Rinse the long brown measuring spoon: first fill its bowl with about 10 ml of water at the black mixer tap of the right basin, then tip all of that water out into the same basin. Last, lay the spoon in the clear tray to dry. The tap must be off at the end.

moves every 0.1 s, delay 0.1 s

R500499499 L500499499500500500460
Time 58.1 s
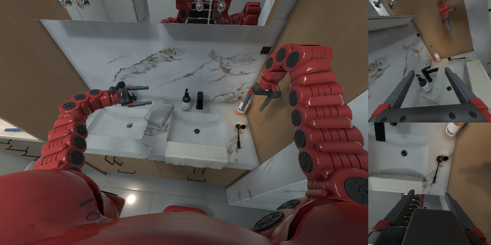C552 R587617364500600500599500490080e586555315 L452608383592517534526538411080e395594310

R501500499 L503500501499500498460
R501502500501500501460 L506502504498499496460
R502505502503500501500 L513506511496497492463
R503509505504500502500 L520511519493495487500
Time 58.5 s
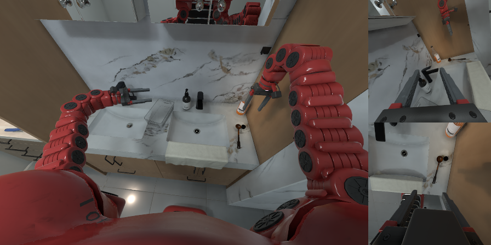C552 R587617364500600500599500490059e586555315 L453608384593515534527536411046e395595310

R504514508506500503500 L529516528489493482500
R506520511508501504500 L536520536486492477500
R507526514510501504500 L542523540484490474500
R509530516512501504500 L545524541482488473500
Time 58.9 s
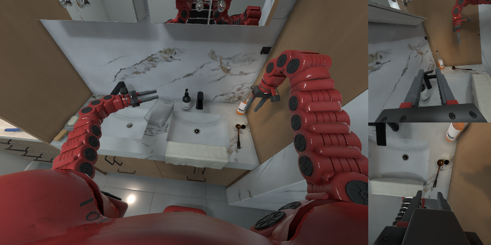C552 R588622367497600506599504490040e589559314 L462614393592501539538519410031e401603315

R510533516514501503500 L546525539481487473500
R510535516515501502500 L546525536481487473500
R509533513514501501500 L541521530482488476500
R507527511512501500500 L534517523485489480500
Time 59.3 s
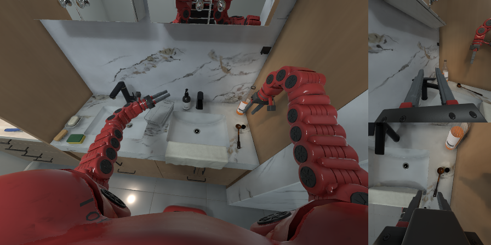C552 R591633372494598520599509489040e592569310 L476622405585484551550488414031e415619321

R506521508509501500500 L526512518487491485500
R503517507508500499500 L522510514489492487500
R505517506508501499500e472565503 L522509512489492487500
R504520504509501498500e458576507 L524510512488492485500
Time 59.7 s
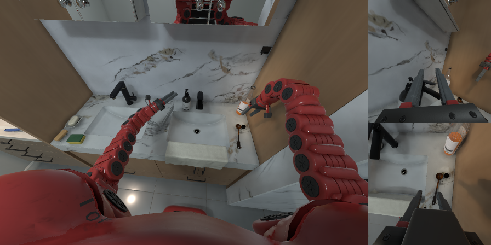C552 R593640376494596529599509490040e593575306 L485627411576478561553467422031e427627321

R507527502509503498500e449579508 L528511512487491484500
R511539495509506498500e443576505 L531513513484490481500
R513548490509508498500e441570502 L535513513482489479500
R511550488509508496500e442563502 L537513511479488477500
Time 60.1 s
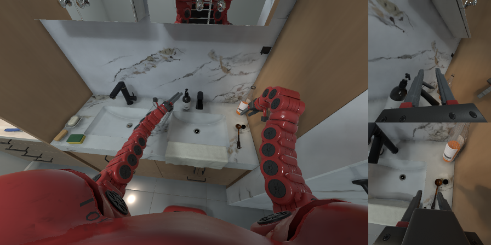C552 R594645379496592539599508491040e582594307 L494630415566475571552447433031e439633319

R509546488508507495500e449557499 L537511509478488476500
R507543487508506494500e458552496 L536510506477487476500
R506540485508505493500 L535510504476487476500
R506535484507505493500 L534509501475488477500
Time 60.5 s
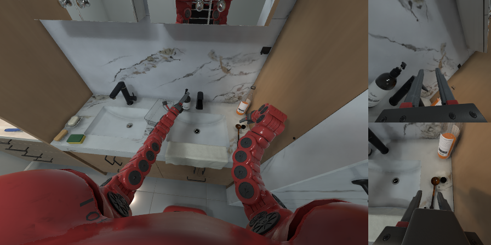C552 R597660375502588548599506484040e566612307 L505635419551478583542422454031e456638315

R504531484506505494500e474537484 L532507499474489477500
R504525486506505495500 L529506497473491478500
R502521488504503496500 L527504496473492478500
R501515490503502497500 L524504495475493481500
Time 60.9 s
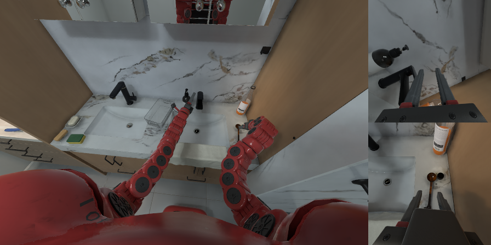C552 R599670371510584554598502479040e557624302 L516638420538492592524405482031e473636310

R500510493502502497500 L519503494479495485500
R500505495 L512501496484495489500
L508500496487497491500
L508498496489498493500e515492497
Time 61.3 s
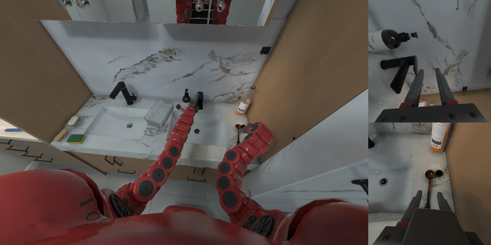C552 R599674369513582556597500477040e554629299 L522640419533506594508400504031e483631307

L507498495491499494500e514495498
L506498495
L503498496497500498500
hold
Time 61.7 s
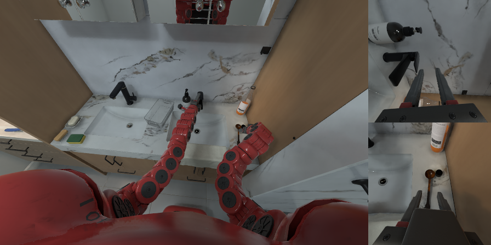C552 R599674368513582556597500477040e553630299 L524640418532513594501401513031e487629306

R499499499
hold
hold
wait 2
R499498498
